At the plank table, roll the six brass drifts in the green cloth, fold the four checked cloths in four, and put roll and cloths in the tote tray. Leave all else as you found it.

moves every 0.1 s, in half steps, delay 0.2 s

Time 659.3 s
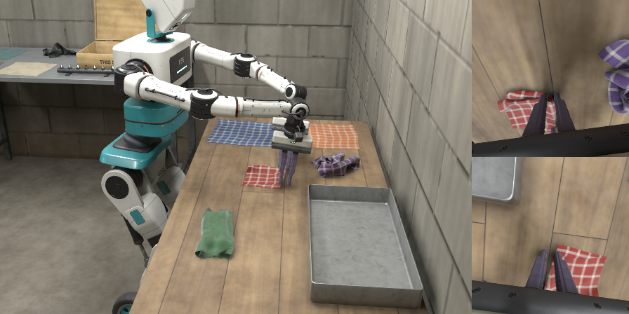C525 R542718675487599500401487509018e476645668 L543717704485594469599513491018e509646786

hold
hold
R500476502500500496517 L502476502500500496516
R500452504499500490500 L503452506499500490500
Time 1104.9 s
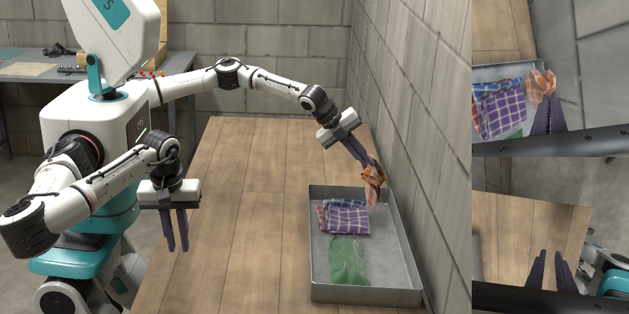C525 R470681518508599513401507509020e413631457 L600677622566575494575434493004e496622671

L515504474
L512504479500500498500
L508502483
L505502491500500498500
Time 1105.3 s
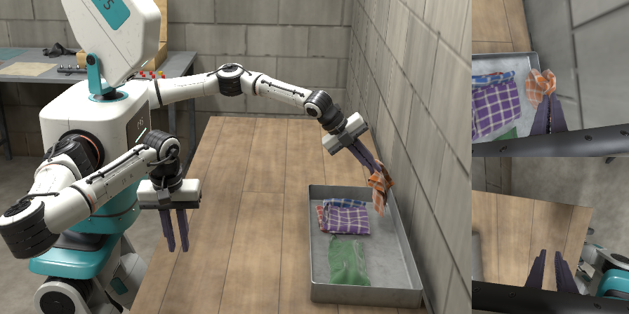C525 R470681518508599513401507509020e413631457 L604678615567574493573432493004e497624664

L502500498
L500500500
hold
hold
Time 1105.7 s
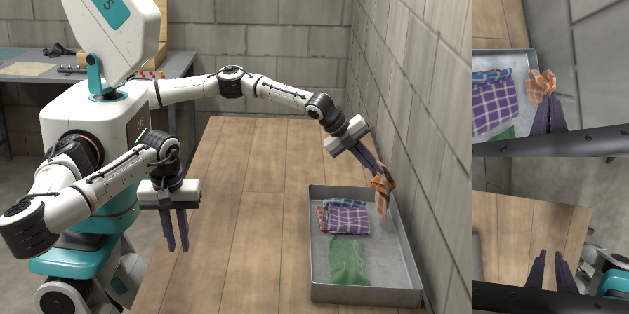C525 R470681518508599513401507509020e413631457 L605679613568573493573432493004e498625661

hold
hold
hold
hold
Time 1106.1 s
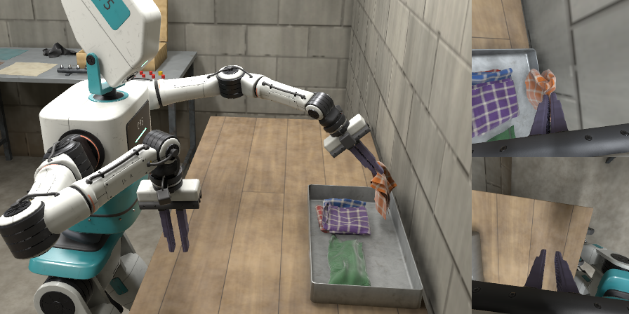C525 R470681518508599513401507509020e413631457 L605678613568573493573432493004e498625661

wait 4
L500508500
L500516498
L500524498
L500526498
